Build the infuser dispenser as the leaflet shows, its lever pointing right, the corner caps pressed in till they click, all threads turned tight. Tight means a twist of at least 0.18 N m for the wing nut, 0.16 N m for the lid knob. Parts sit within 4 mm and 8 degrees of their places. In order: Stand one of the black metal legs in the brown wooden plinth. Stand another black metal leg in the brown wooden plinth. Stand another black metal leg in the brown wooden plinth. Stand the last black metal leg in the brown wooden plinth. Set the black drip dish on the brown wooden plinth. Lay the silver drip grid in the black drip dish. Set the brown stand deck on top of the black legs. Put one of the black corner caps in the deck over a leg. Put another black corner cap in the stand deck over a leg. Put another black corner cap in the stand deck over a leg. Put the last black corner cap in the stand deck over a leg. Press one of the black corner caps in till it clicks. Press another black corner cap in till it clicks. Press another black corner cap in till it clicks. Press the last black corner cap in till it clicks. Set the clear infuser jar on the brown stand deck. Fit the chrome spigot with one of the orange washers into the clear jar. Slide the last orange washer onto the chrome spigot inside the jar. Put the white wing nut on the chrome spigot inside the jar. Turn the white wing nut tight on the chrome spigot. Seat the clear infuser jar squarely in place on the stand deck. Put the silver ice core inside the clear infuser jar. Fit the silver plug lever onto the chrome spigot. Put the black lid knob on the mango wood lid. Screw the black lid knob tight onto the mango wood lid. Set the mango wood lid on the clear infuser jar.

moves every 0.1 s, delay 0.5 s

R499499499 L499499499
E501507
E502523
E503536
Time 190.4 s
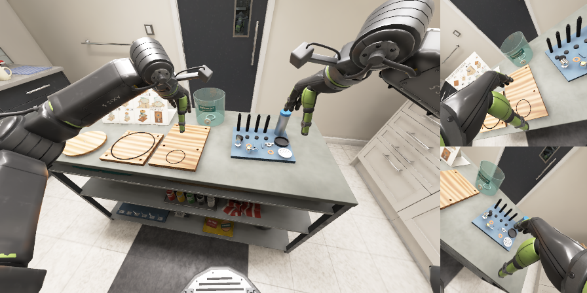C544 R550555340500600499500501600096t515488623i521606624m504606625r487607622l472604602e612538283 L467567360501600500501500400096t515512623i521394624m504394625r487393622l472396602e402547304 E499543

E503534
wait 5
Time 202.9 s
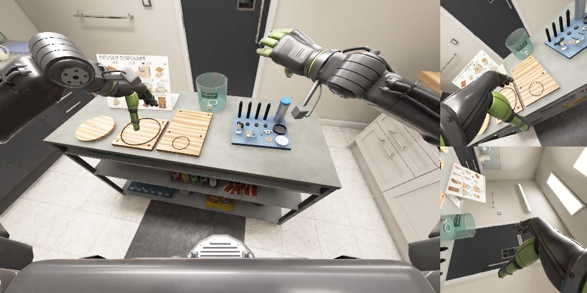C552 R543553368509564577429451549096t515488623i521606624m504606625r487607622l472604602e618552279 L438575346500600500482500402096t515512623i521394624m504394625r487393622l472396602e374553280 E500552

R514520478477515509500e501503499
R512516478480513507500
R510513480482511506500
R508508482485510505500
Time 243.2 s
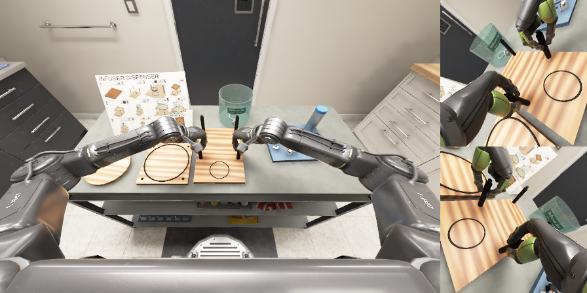C552 R517627349499600501443499582009t516532625i524553625m506559625r490543556l478541551e599581292 L474625350498600503442501418011t516468624i524444625m506442624r490457556l478458551e393581293 E500552

Rr500499503l500499503 Ll500501503
Rr500500502l500500502 Lr500500504l500500503
R500498499 L501497499r500500502l500500502
R500490499t500501500r500500502l501500502 L501491499r500500502
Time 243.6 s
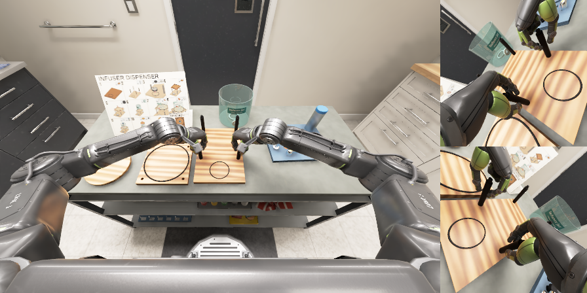C552 R518628348499600500443499582029t516523625i524565625m506570625r490542557l478541552e599581291 L474626350498600502442501418030t516477624i525433625m506432624r490458558l478459552e393581293 E500552

R500481499r500500502 L500483499r500500502
R500471499r500500502l500500502 L499475499l500500501
R500465499r500500502l500500502 L500470499
R499462501500503500500e499482509 L500466499
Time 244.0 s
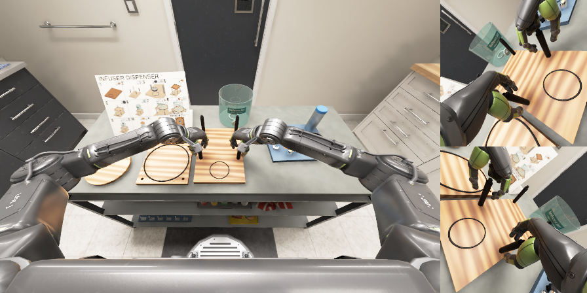C552 R518628348499600501443499582039t515520624i524573625m506573625r490541562l478539556e599581291 L474626350498600502442501418038t515480624i523427625m506427625r490459563l478460557e393581293 E500552

R497464503500506500500e495484511 L498466498l501501501
R493473507500511500500r500499501e488489514 L488470494500501501500
R490484511500516500500 L477475490501502502500
R487491516500521500500 L467480486501503502500
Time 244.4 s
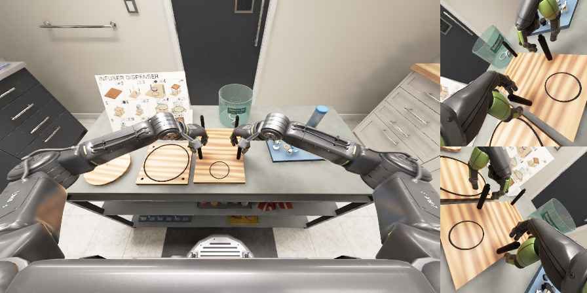C552 R518619348499600501443499582038t516520624i524573625m506573625r490541564l478539558e600577293 L474618350498600502442501418038t515480624i523427625m506427625r490459566l478460559e392577294 E500552

R485493519500524500500 L462484484502504502500
R484494520500526500500 L461488483502504502500
R484494519500527500500 L462488483501504503500
R485493520500527500500 L462488483501504503500e475483467
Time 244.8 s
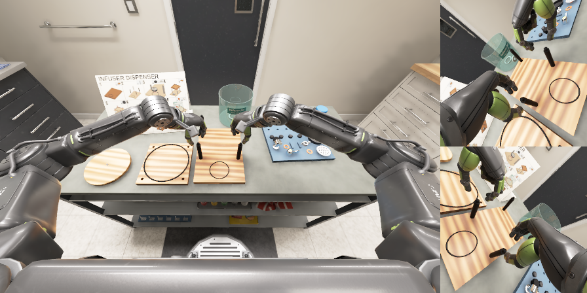C552 R515606352499600501457499590038t516521624i524573625m506573625r490540566l478539559e595572298 L469604348496600503441500419038t515480624i523427625m506427625r490459566l479461560e388571293 E500552

R485493520500526500500 L462487483501504502500
R485494520500526500500 L462488483501503502500
R485494520500526500500e455489512 L463488483502503503500
R486494520500526500500e455487509 L463488484502504503500
